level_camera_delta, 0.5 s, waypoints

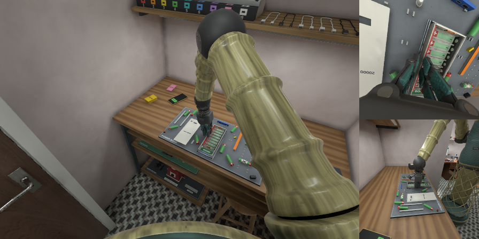R 168 749 679, 21 97 -13, 83 -25 -50, 12. Base. Camera 797, 0 69 72, 100 0 0

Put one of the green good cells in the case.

R495470500501500501499 B500500500
